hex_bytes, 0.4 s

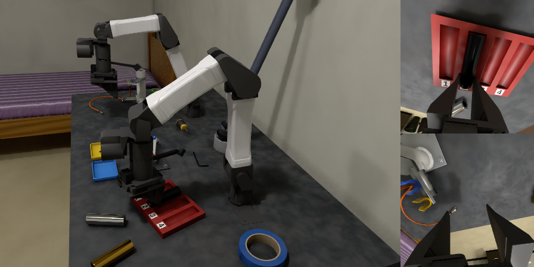R -324 465 1212, -4 100 1, 24 2 -97, 75. L -91 557 667, -3 100 -3, 61 0 -79, 27. Camera 591, 3 47 88, 100 -6 0

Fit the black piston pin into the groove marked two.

800800800800800800000804802836800800800C4C
